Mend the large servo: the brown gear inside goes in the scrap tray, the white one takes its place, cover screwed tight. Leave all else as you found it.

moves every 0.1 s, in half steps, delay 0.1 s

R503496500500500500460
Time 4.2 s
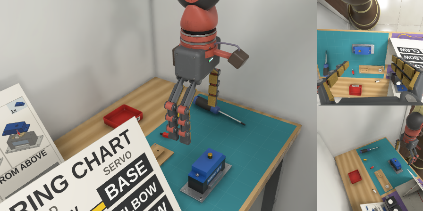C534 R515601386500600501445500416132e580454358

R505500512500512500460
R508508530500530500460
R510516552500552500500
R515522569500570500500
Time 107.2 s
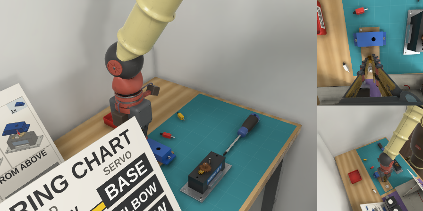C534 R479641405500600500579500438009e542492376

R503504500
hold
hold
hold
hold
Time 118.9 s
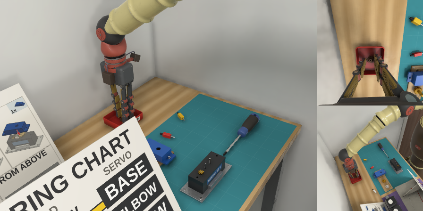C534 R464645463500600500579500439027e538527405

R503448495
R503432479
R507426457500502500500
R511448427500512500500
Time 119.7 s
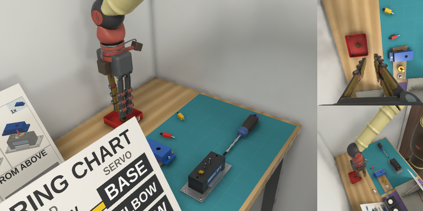C534 R466628442500600501571501430027e541502392

R519496381499520498500
R517496382499520498500
R517496388497520500500
R514498400497520500500
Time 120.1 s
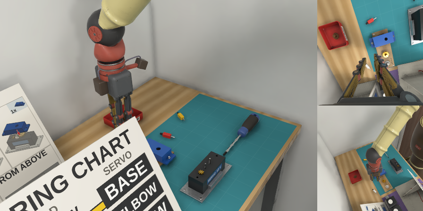C534 R469628416500600501560501420027e542491379

R513504414499518498500
R510520436499510498500
R507536459
R506542482
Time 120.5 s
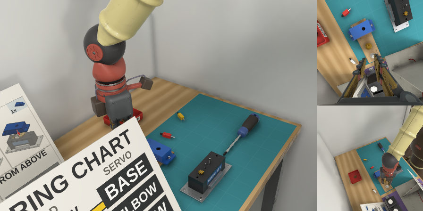C534 R471630397500600501550501413027e542488369

R505536496498500501500
R503518500
hold
hold
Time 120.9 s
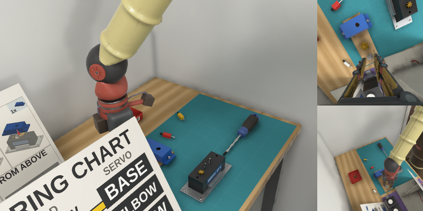C534 R472638394500600500550500413027e540492369

hold
hold
hold
R501496502
R500496503
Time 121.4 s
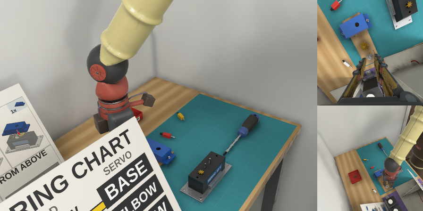C534 R472638394500600500550500413027e540492369

hold
hold
hold
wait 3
R503514500
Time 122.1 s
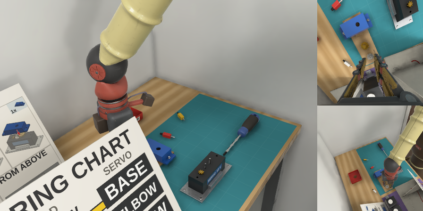C534 R471638395500600500550500413027e540492369

R503530503
R504534502
R501524502
R504514499
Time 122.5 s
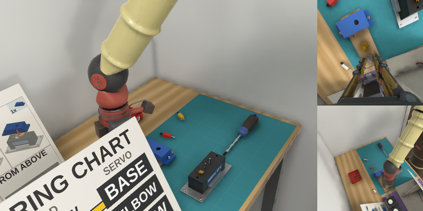C534 R471644395500600500550500413027e538496370

hold
hold
R503496500500500500473
hold
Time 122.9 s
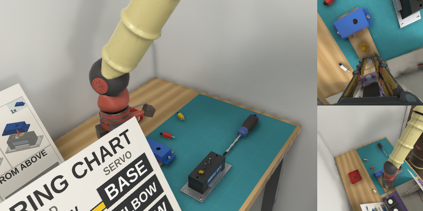C534 R471646395500600500550500413027e537497371

hold
hold
hold
hold
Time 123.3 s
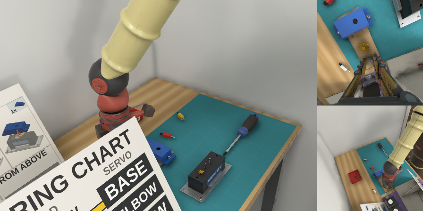C534 R471646395500600500550500413018e537497370

hold
hold
hold
hold
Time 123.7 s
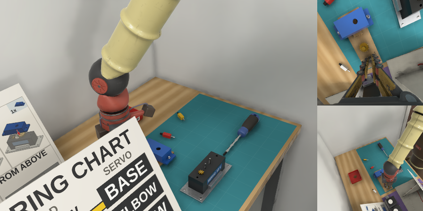C534 R471646395500600500550500413010e537497371

hold
hold
R503490500
R503484500
R503478500
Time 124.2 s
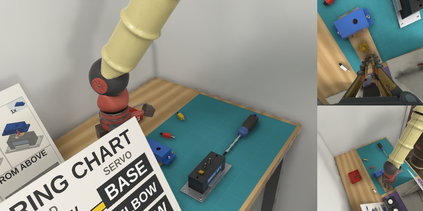C534 R471645395500600500550500413009e537497370

R503472500
R503462500
R504452502
R514434501
